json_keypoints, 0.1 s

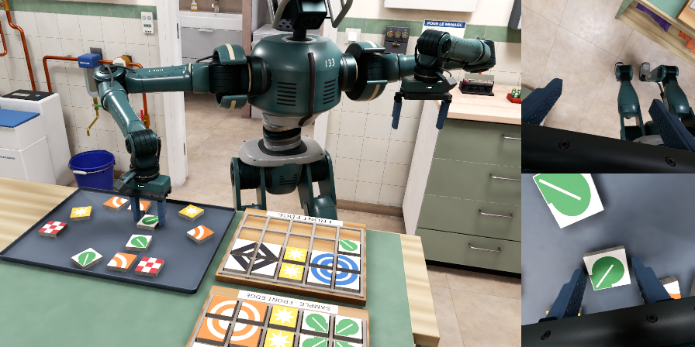R 278 -468 23, 0 -1 -100, -49 -87 1, 58. L 320 241 244, 0 1 -100, -22 -98 0, 110. Base. Camera 1247 -456 640, -85 25 -46, 26 96 3
{"right": {"points": [278.9, -466.9, 143.4, 297.4, -433.7, 23.1, 259.5, -501.8, 23.7]}, "left": {"points": [320.0, 240.6, 364.4, 305.5, 177.8, 244.1, 333.7, 304.7, 244.7]}, "base": [0.0, 0.0, 0.000]}

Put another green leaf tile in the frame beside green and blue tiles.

{"right": {"points": [278.9, -467.0, 141.5, 297.6, -433.8, 21.3, 259.6, -501.9, 21.8]}, "left": {"points": [319.7, 240.8, 364.6, 305.3, 177.9, 244.3, 333.5, 304.8, 244.9]}, "base": [-0.2, -0.1, 0.000]}
